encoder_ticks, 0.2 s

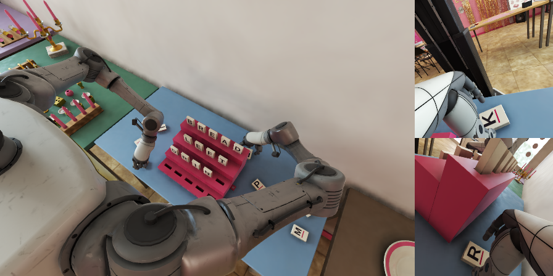R joints 59 44 -96 55 -35 52 70, 618 -198 37, -1 2 -100, -19 98 2, 36, tips 13 15 134, 16 86 136, 7 47 80, -11 43 71. L joints 56 48 -103 103 -81 66 84, 268 200 38, -9 23 -97, 94 34 -1, 35, tips 13 -15 134, 17 -86 136, 7 -47 80, -11 -44 71. Torso joints 812. Base. Camera 133 -308 852, 44 33 -83, 58 -81 -2
2721,2546,952,2679,1645,2645,2849,36,13,15,134,16,86,136,7,47,80,-11,43,71,2685,2592,878,3225,1122,2798,2999,35,13,-15,134,17,-86,136,7,-47,80,-11,-44,71,812,0,0,2048

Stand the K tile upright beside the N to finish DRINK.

2721,2546,952,2679,1645,2645,2849,36,13,15,134,16,87,136,7,47,80,-11,43,71,2673,2586,878,3207,1116,2790,2984,28,14,-21,134,17,-79,136,7,-47,80,-11,-44,70,812,0,0,2048
